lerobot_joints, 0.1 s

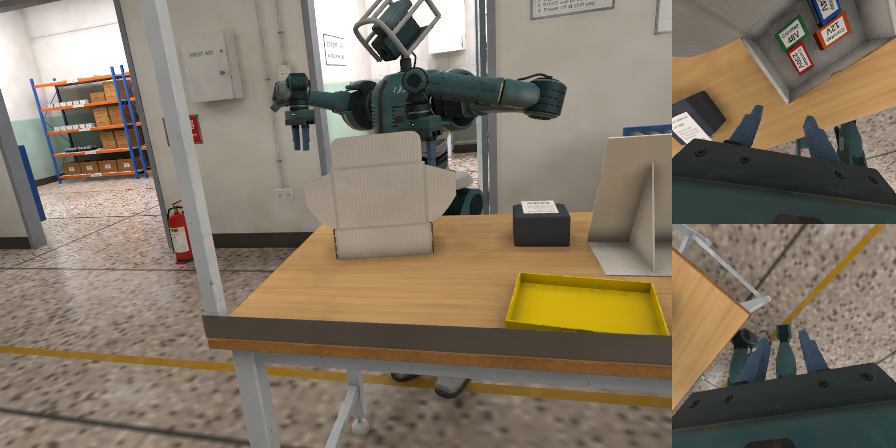R joints 114 57 -94 129 -74 92 -111, 345 -198 231, 8 1 -100, 5 -100 -1, 41. L joints 80 81 -62 133 -79 104 -127, 308 314 198, -1 1 -100, 0 -100 -1, 58. Torso joints 350. Base. Camera 1173 1152 414, -54 -79 -28, -80 59 -11
{"right_j1.pos": 113.7, "right_j2.pos": 57.4, "right_j3.pos": -93.6, "right_j4.pos": 129.1, "right_j5.pos": -73.9, "right_j6.pos": 92.4, "right_j7.pos": -111.1, "right_grip.pos": 37, "left_j1.pos": 79.5, "left_j2.pos": 80.9, "left_j3.pos": -62.4, "left_j4.pos": 132.8, "left_j5.pos": -79.3, "left_j6.pos": 104.2, "left_j7.pos": -127.0, "left_grip.pos": 53, "t1.pos": 349.6, "forward.pos": 0.0, "left.pos": 0.0, "turn_left.pos": 0.0}

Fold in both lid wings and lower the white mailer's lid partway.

{"right_j1.pos": 113.7, "right_j2.pos": 57.5, "right_j3.pos": -93.6, "right_j4.pos": 129.1, "right_j5.pos": -74.0, "right_j6.pos": 92.4, "right_j7.pos": -111.2, "right_grip.pos": 37, "left_j1.pos": 79.5, "left_j2.pos": 80.7, "left_j3.pos": -62.4, "left_j4.pos": 132.8, "left_j5.pos": -79.3, "left_j6.pos": 104.3, "left_j7.pos": -126.9, "left_grip.pos": 53, "t1.pos": 349.6, "forward.pos": 0.8, "left.pos": -16.7, "turn_left.pos": 5.4}
